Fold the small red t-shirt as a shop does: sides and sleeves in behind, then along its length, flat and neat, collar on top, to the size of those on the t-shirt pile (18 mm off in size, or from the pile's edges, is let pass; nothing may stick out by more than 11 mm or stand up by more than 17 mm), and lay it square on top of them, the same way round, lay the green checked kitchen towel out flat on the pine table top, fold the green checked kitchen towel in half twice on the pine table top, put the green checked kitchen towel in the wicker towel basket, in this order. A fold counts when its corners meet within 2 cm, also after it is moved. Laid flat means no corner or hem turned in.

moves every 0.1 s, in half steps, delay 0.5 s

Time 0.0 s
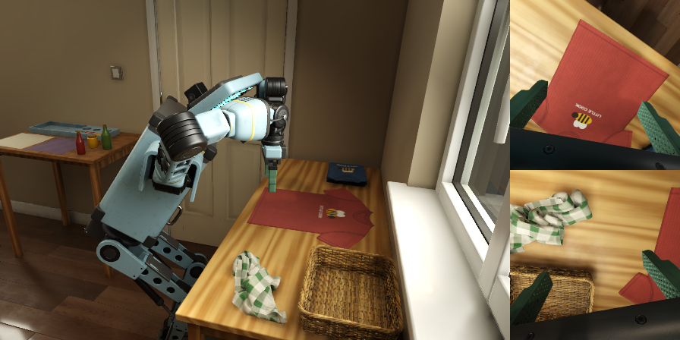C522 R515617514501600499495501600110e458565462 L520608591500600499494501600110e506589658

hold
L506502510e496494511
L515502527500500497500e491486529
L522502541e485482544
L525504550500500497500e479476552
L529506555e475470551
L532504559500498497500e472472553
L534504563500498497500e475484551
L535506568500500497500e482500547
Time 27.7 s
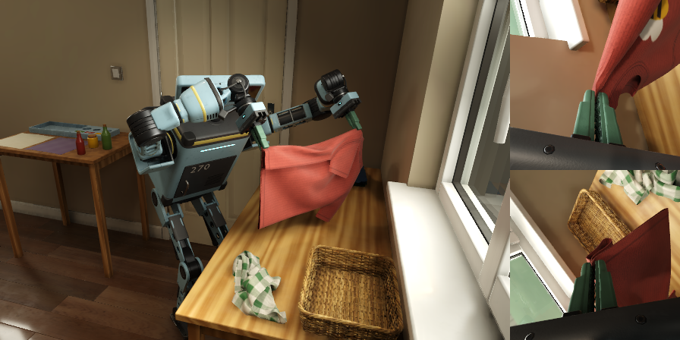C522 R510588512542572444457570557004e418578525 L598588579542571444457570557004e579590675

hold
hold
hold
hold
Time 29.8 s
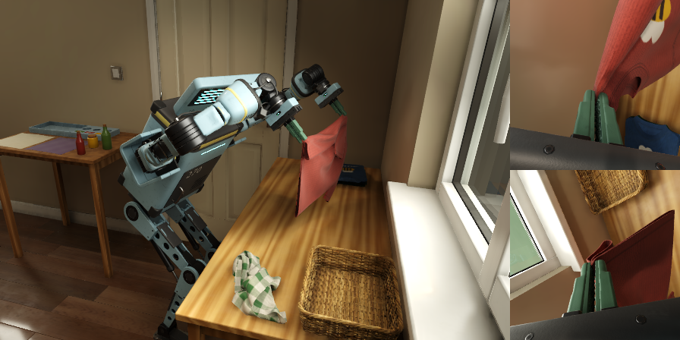C522 R546588536564570468437571531004e459578508 L595588636563571468437571531003e534590715

B500496509
hold
hold
hold
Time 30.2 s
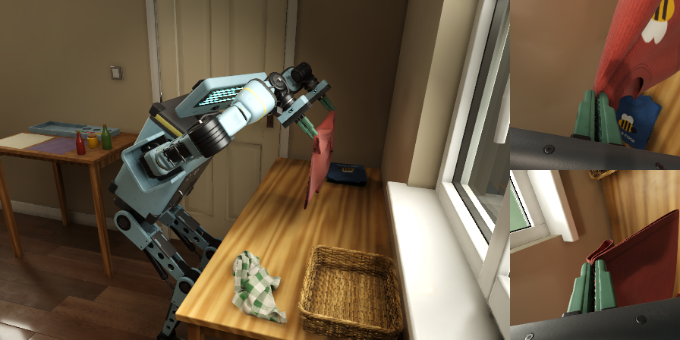C522 R555588549568570479433571521004e473578507 L588588656568571479432571521003e517590723

hold
hold
hold
hold
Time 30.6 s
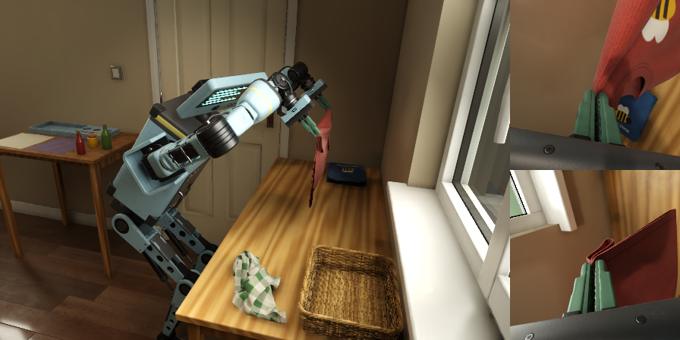C522 R557588551568570481432571519004e475578507 L587588659568571481432571519003e515590724

hold
hold
hold
hold
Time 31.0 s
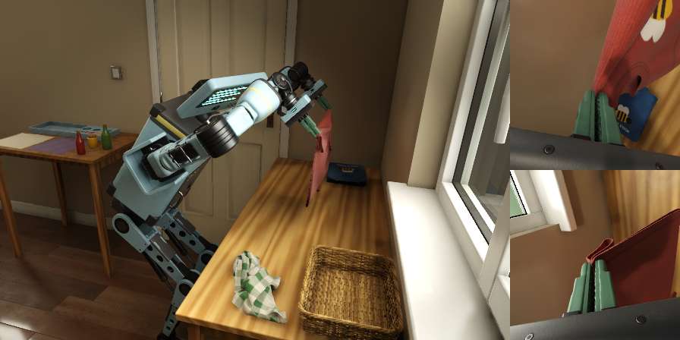C522 R557588551568570481432571519004e475578507 L587588659568571481432571519003e515590724

hold
hold
hold
hold
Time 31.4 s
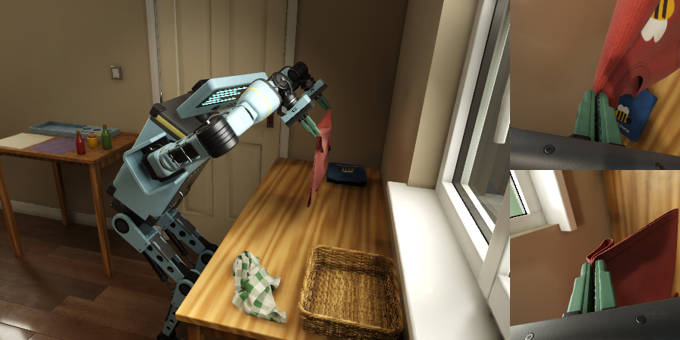C522 R557588551568570481432571519004e475578507 L587588659568571481432571519003e515590724

hold
hold
hold
hold
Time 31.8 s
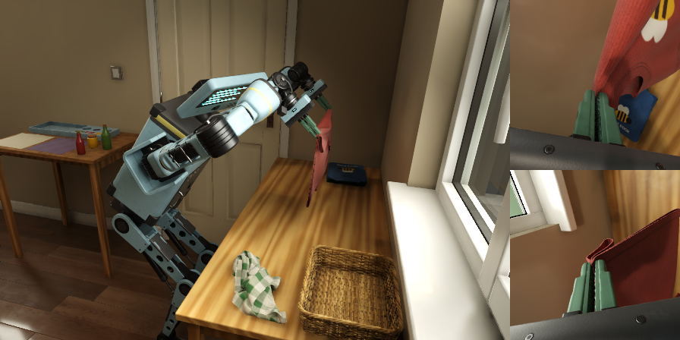C522 R557588551568570481432571519004e475578507 L587588659568571481432571519003e515590724

R515500495500500497500 L515500495500500497500
R532500491498500494500 L531500490498500494500
R544500486496500493500 L544500486496500493500
R549498484498500491500 L551500485498500491500
R557498483499500490500 L555498481499500490500
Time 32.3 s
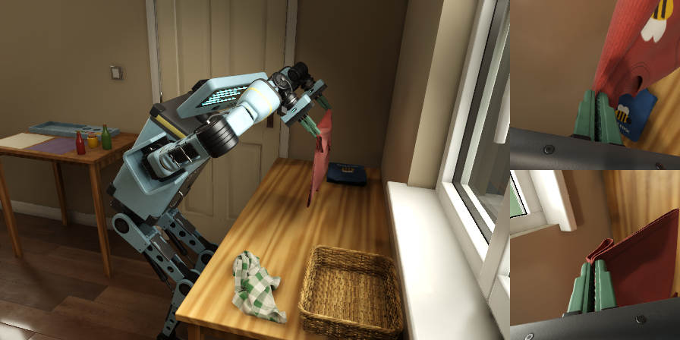C522 R557588551568570481432571519004e475578507 L587588659568571481432571519003e515590724

R561498482499500490500 L560498480497500490500
R564498479497500490500 L564500479497498490500e518498469
R567498479497498490500 L567498479498498489500e517498467
R570498480498498489500 L568496478497500487500e521500460
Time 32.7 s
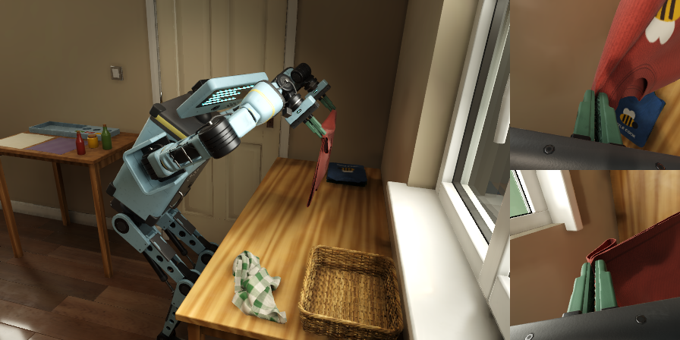C522 R564588549571567480435574518004e477580508 L594588656571568480435574518003e518591720

R571498478498500489500 L570498477497500490500e520502456
R570500480497500490500 L568498478497500490500
R567498479497500490500 L567498479498500489500
R564498479498500489500e522506534 L564498479498500489500
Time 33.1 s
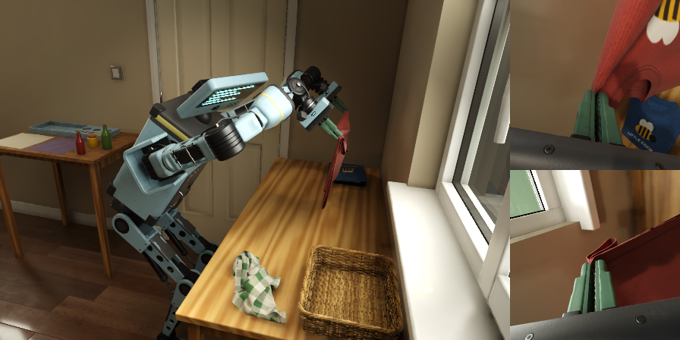C522 R578588544576562479440579517004e482583512 L608588652576562479440578517003e522590712

R561498482499500490500 L560496480497500490500
R555498484498500491500 L554498483498500491500
R549500487499500493500 L549498484498500491500
R542498488498500494500 L542498488
